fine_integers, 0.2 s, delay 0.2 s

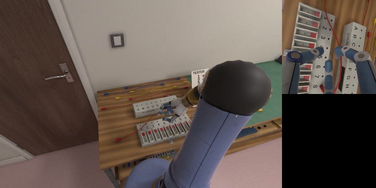R 393 -106 942, 28 48 -83, 95 -29 15, 26, tips 0 -21 147, 19 10 147, -19 10 146. Base. Head -15 44. Camera 19 129 1509, 70 -19 -69, -26 -97 0
39280,-10646,94189,-22263,-17215,-7866,2606,0,-2080,14656,1851,1016,14654,-1856,1020,14642,0,0,0,-2640,7665

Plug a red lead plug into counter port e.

39356,-4564,93227,-23356,-11900,-5615,2607,0,-2112,14585,1845,1023,14660,-1845,1020,14646,21,0,-2,-2640,7665
